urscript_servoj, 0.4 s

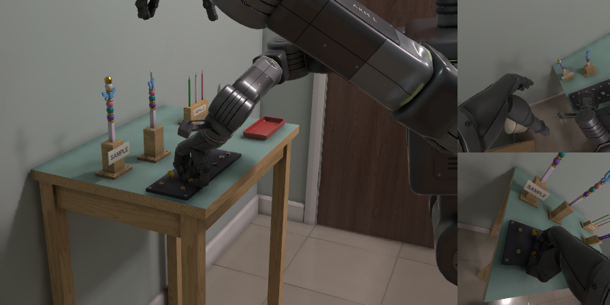R joints 89 18 -97 99 -134 97 -66, 521 -56 -4, 0 0 -100, 85 -53 0, 6, tips 17 32 106, 18 62 108, 6 43 74, -10 40 66, -21 39 59. L joints 131 24 -82 90 87 -96 66, 502 55 377, 0 0 -100, -100 0 0, 96, tips 15 12 123, 21 -106 124, 4 -106 125, -13 -107 122, -28 -104 102. Torso joints 204. Camera 155 1012 507, 24 -90 -36, -96 -26 1
servoj([1.5506, 0.3216, -1.6945, 1.7309, -2.3313, 1.6924, -1.1476]) # right
rq_move(240) # right
set_thumb([0.017, 0.032, 0.106]) # right
set_index([0.018, 0.062, 0.108]) # right
set_middle([0.006, 0.043, 0.074]) # right
set_ring([-0.010, 0.040, 0.066]) # right
set_little([-0.021, 0.039, 0.059]) # right
servoj([2.2918, 0.4126, -1.4378, 1.5741, 1.5190, -1.6823, 1.1565]) # left
rq_move(0) # left
set_thumb([0.015, 0.012, 0.123]) # left
set_index([0.021, -0.106, 0.124]) # left
set_middle([0.004, -0.106, 0.125]) # left
set_ring([-0.013, -0.107, 0.122]) # left
set_little([-0.028, -0.104, 0.102]) # left
set_torso([0.204])

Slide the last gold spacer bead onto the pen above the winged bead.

servoj([1.5506, 0.3232, -1.6948, 1.7328, -2.3309, 1.6925, -1.1475]) # right
rq_move(255) # right
set_thumb([0.017, 0.036, 0.106]) # right
set_index([0.018, 0.054, 0.108]) # right
set_middle([0.006, 0.043, 0.075]) # right
set_ring([-0.010, 0.040, 0.067]) # right
